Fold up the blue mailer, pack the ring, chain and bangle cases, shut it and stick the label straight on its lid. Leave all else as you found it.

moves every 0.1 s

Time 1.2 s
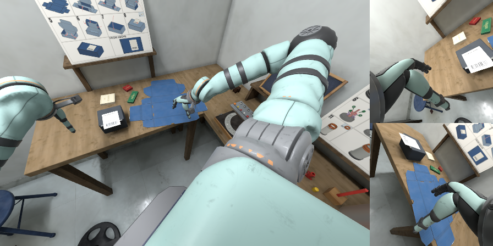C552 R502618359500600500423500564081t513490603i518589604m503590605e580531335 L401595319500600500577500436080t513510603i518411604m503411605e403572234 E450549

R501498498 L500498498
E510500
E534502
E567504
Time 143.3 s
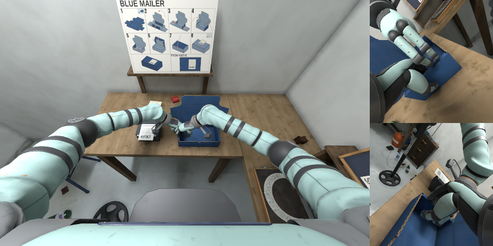C554 R499646336491600500401491506030t513518605i518560605m504560605e581599290 L492657347507600500400507499006t512467602i518449605m503448604e422584301 E500552

Rm499502501 L505501498t500501500i500498500m500498500
Ri500503501 L505500499i500499500m500499500
Li500498500m500498500
L504499499t501498499i500498500
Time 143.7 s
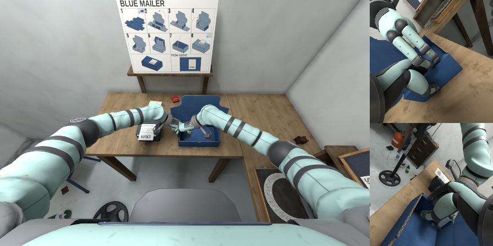C554 R499647336491600500401491506029t513518605i517560605m503560605e581599290 L493658347507600500400507499012t511472603i518447605m503447604e423584301 E500552

Lm501500500
Ri501504502m500503501 Lt501496498m500501500
Lt501494498
Lt501493498
Rm500503501
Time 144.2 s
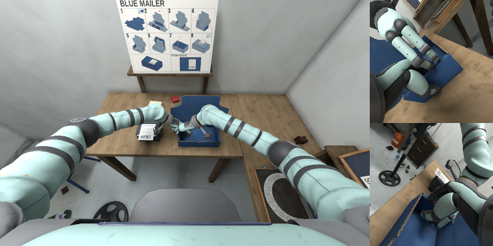C554 R499646336491600500401491506030t513518605i518559605m503560605e581599290 L494658347507600500400507499014t511473603i518446605m503447604e423584301 E500552

Ri501505501 Lt501492497
Lt501492497
Lt502491497
hold
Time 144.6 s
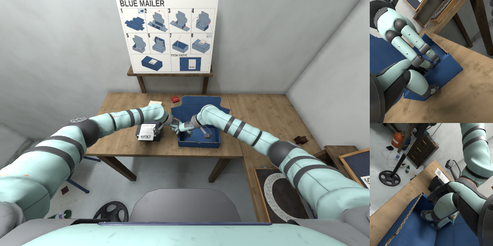C554 R499647336491600500401491506030t513518605i518560605m504560605e581599290 L494658347507600500400507499012t512471602i518446605m503447604e423584301 E500552

Rm499503501 Lt502492497
Ri500505501
R501506499 Lt502491497
R501503499 Lt502492498
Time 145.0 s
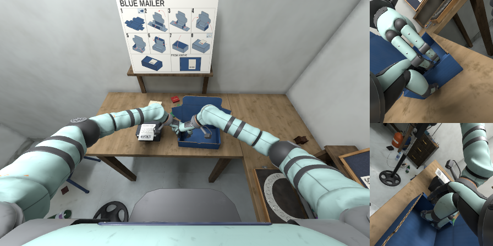C554 R499646336491600500401491506030t513518605i518561605m503560605e581599290 L494658346507600500400507499009t512469601i518446605m503447604e423584301 E500552

R500500499m500504501
R501496499t500498500i500507501m500506501 Lt501497499i500496500m500497500
R505487498t500492500i500512500m500512500 Lt501505502i500494501m501493501
R512478498t500487500i500512499m500514499 L500497498t501510503m501492501
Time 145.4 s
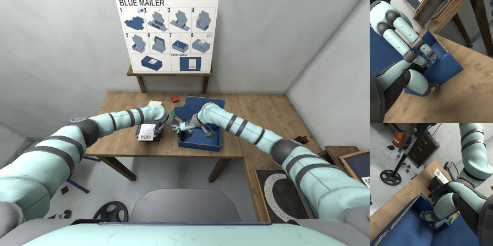C554 R501643335493600500400493506044t513514605i518570606m503569606e583597290 L494658346507600500400507499014t513469602i518441606m503442604e423584300 E500552

R529475498t500483500i500512499m500514499 L500488498t501513503i500497500m501494501
R545476499i500508499 L500478498t500511502m500498501e493484506
R553482500500501500500 L501474499m500501500
R556489501499502500500 L499475498t499504500i500499500m500501500
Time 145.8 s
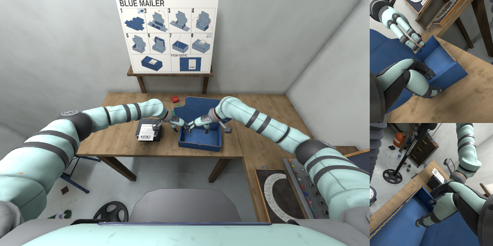C554 R520634335493600501401493507069t513499605i518580605m503580605e597592287 L494649346507600501400507499029t513481605i518440605m503439605e419578302 E500552

R557494502499502500500 L493478496t499508500i500494500m500495500
R557496503500503500500 L485480495t500513500i500488500m500489500
R557496502500503500500 L474479493500498500500t500517500i500484500m500484500
R556496502500503500500 L464477491500497500500t500515500i500485500m500485500
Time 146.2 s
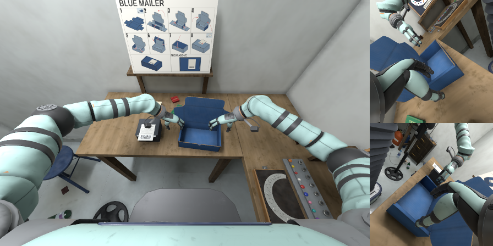C554 R546633337492600501401492512069t513498605i518580605m503581605e611586277 L485640344507600501400507497056t513495605i518426606m503426606e410572301 E500552

R556497502500503500500 L457480491499496499500
R556496502500503500500 L453484493499494499500e464484482
R556496503499503500500 L453487494499493499500
R554497503499502500500 L455488494500494499500
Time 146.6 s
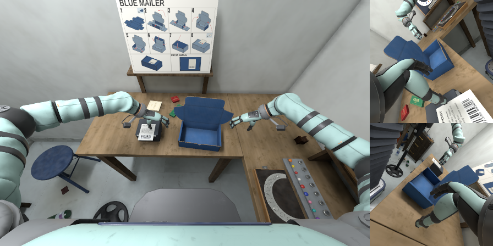C554 R571631338491600501402491516069t513498605i518580605m503581605e620581269 L466633341508600502401508488070t512502605i518419605m503419606e393564293 E500552

R544497502500502500500 L463490495500495499500
R531497501 L473493496499496500500
R516498500500501499500 L486496497
R505499499
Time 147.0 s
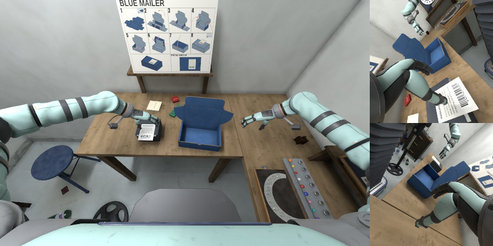C554 R582631339492600502402491518069t513498605i518580605m503581605e623579267 L456631340508600502402508483070t512502605i518419605m503419606e386561286 E500552

L499499500
hold
L500499499
hold
R499498498 L500499498
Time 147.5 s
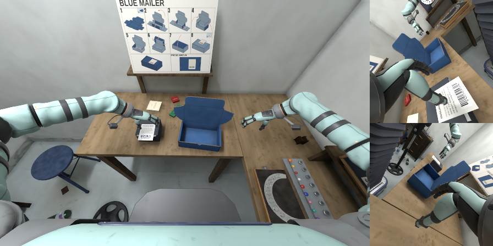C554 R582631339492600501402492518069t513498605i518580605m503581605e623579267 L456631340508600501402508483070t512502605i518419605m503419606e386561286 E500552

R498498498 L500499498
hold
hold
hold
B504500499
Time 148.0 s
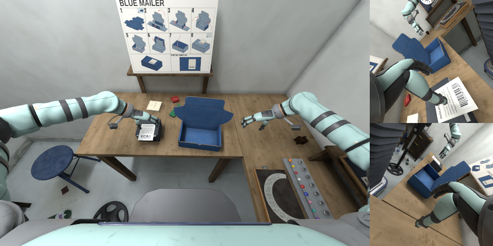C554 R582631339492600501402492518069t513498605i518580605m503581605e623579266 L456631340508600501402508483070t512502605i518419605m503419606e386561286 E500552

B516500498
B530499496
B539499495
B539500495
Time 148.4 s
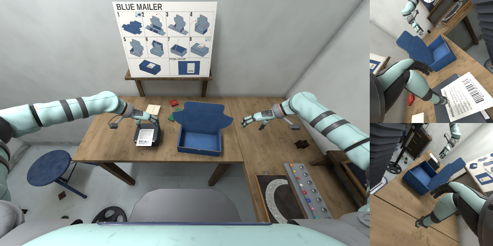C553 R582630340492600502402492518069t513498605i518580605m503581605e623579269 L456630341508600502402508483070t512502605i518419605m503419606e386562289 E500552

B531500496
B516500498
hold
hold
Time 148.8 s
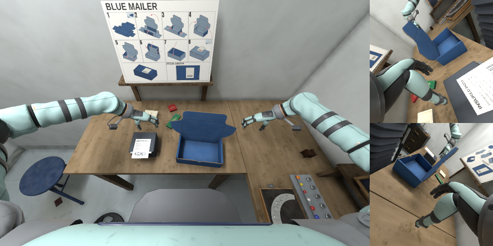C554 R582631336492600501402492518069t513498605i518580605m503581605e624578261 L456631337508600501402508483070t512502605i518419605m503419606e385561282 E500552

R500496493
hold
L500503508
hold
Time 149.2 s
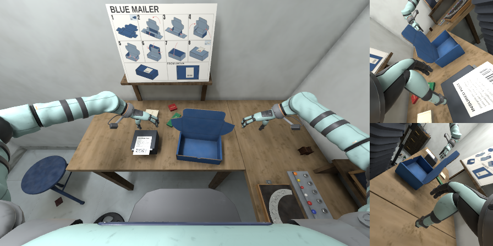C554 R582631339492600501402492518069t513498605i518580605m503581605e623579268 L456631340508600501402508483070t512502605i518419605m503419606e386562287 E500552

hold
hold
hold
hold
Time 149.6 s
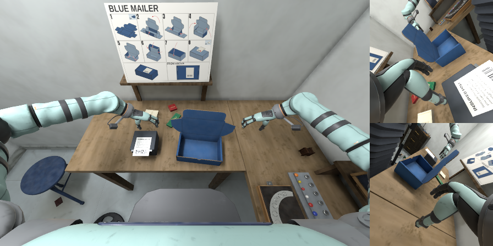C554 R582631338492600502402492518069t513498605i518580605m503581605e623578266 L456631339508600502402508483070t512502605i518419605m503419606e385561286 E500552

hold
R499499502e500502502 L500499502e500502501
R499498501e502503501 Le499503501
Re504505500 Le497504501
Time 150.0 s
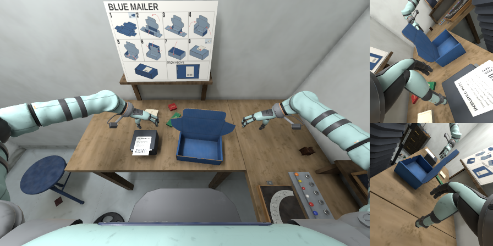C554 R582629338492600501402492518069t513498605i518580605m503581605e624578266 L456629339508600501402508483070t512502605i518419605m503419606e385561286 E500552

Re504505500 Le496504501
Re504507501 L500497498e496505501
Re505507502 Le496506501
Re505508502 Le496508501
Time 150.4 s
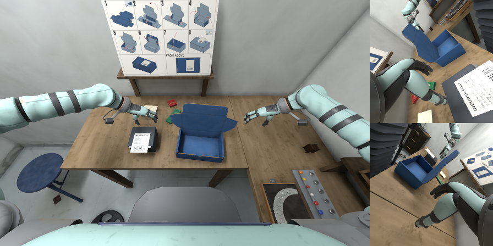C555 R582622336492600502402492518069t513498605i518580605m503581605e626573264 L456622337508600502402508483070t512502605i518419605m503419606e384556284 E500552

R500497500e505508502 Le496508501
R500497499e505508502 L499497499e496508501
Re505509502 Le496509501
Re505509502 Le496509501
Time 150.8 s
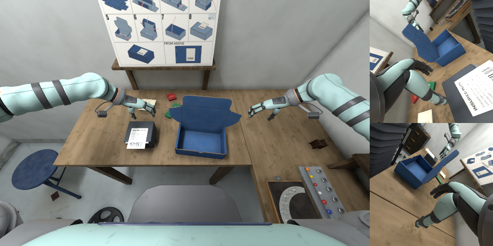C557 R582612333492600502402492518069t513498605i518580605m503581605e628567261 L456612334508600502402508483070t512502605i518419605m503419606e381549281 E500552

Re504509503 Le497510502
Re504508503 Le497510502
Re504508503 Le497510502
Re503508503 L500499499e497510502
